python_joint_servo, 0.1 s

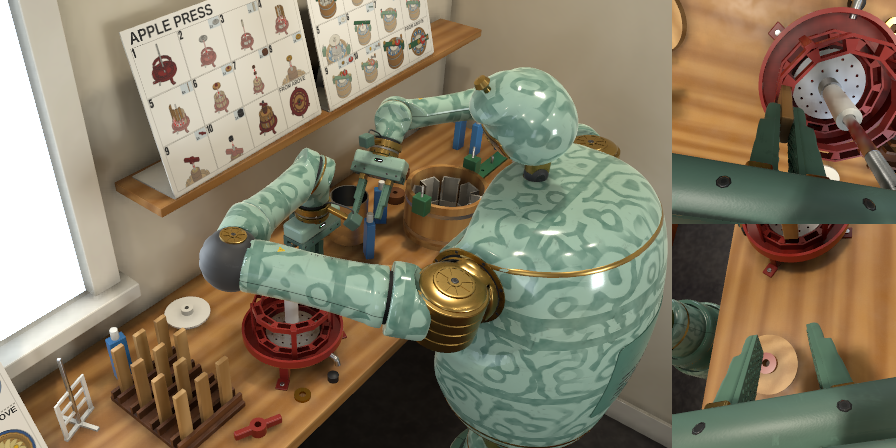R joints 90 46 -87 103 -82 75 -77, 442 -86 184, -17 63 -75, 96 27 1, 41. L joints 105 34 -97 113 -116 102 -134, 419 117 176, 0 0 -100, 0 100 0, 9. Torso joints 348. Base. Camera -287 916 1057, 51 -63 -59, -77 -63 1
right.servo_j([1.578, 0.799, -1.517, 1.803, -1.438, 1.307, -1.348])
right.gripper.move(0.041)
left.servo_j([1.837, 0.594, -1.700, 1.972, -2.023, 1.787, -2.332])
left.gripper.move(0.009)
torso.move(0.348)
base.move(0.000, 0.000, 0.000)

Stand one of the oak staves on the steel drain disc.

left.servo_j([1.802, 0.596, -1.719, 1.977, -2.052, 1.752, -2.310])
left.gripper.move(0.000)
